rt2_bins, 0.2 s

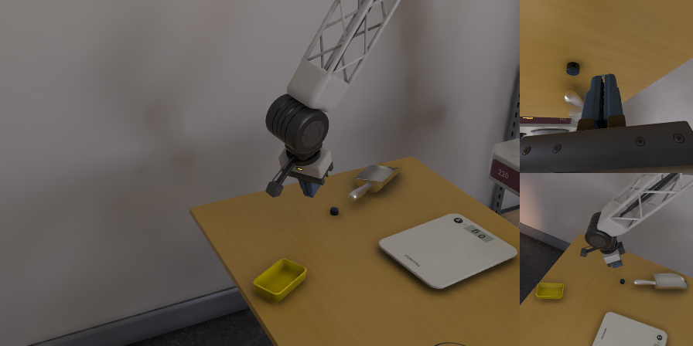R 746 -50 62, -31 -20 -93, 54 -84 0, 2. Camera 1320 921 704, -37 -80 -47, -90 43 -1

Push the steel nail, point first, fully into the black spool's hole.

0 124 129 132 139 111 149 247
